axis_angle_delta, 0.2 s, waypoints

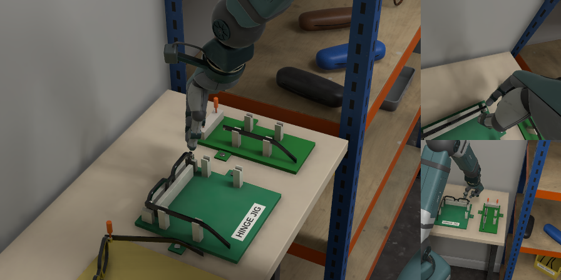R 586 93 83, -15 42 -90, 79 -49 -36, 10, tips 15 29 125, 16 64 126, 7 44 74. Camera -121 633 775, 61 -50 -62, -65 -76 -3

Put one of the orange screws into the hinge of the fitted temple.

position: 1.7 -2.0 0.2; rotation: -0.38 -0.43 0.82 9.8; thumb: 0.1 0.1 0.0; index: 0.0 0.0 0.0; middle: 0.0 0.0 0.0
